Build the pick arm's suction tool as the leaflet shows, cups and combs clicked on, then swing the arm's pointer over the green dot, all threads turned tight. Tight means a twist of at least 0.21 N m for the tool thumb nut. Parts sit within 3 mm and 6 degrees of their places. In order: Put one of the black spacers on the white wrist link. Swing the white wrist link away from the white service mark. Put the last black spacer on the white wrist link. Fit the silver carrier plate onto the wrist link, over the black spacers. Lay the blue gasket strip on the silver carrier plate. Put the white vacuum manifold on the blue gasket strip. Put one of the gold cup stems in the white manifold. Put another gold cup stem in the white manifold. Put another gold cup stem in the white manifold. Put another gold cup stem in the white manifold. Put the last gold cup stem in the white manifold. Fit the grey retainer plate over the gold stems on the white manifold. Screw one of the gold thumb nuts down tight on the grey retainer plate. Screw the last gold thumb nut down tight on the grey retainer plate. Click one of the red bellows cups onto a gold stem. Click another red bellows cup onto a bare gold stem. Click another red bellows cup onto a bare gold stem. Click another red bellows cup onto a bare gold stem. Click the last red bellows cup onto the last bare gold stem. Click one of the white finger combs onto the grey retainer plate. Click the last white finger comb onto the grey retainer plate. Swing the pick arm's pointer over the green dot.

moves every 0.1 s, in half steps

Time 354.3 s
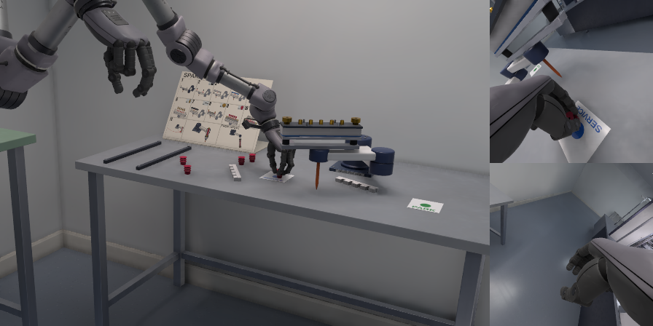C516 R452538498501600500589499454033t515523624i523571625m505571625r489540566l473537559e377544536 L533633690500600500431500572010t515468623i521446624m505439624r489460560l473462554e454537699

L502490501
L502474501r500499498l500499498
L499452502
L498432499500502500500
L501416494500504500500t501483494i499507497m500509496r500499499l500499499
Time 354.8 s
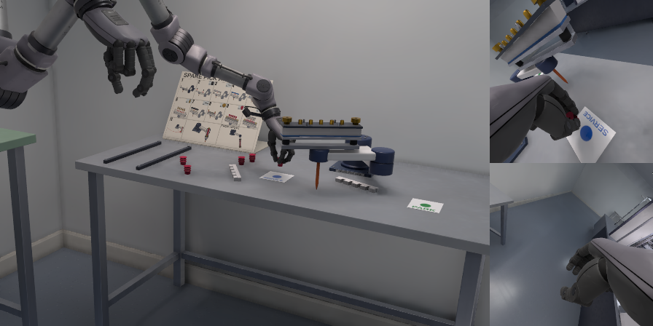C516 R451538498501600500589500454033t515523624i523571625m505571625r489540566l473537559e377544535 L533621690500600500432500573009t515467623i521447624m505440624r488459557l472461552e447536707

L506406490499508502500t501481493i499509496m500511495
L506400485499512502500t502478492i499510496m500512495r500499499
L508404479499516502500t502477491m500513494r500499499
L509406473499522502500t503476491i499511496m500514494
L511416469497526501500
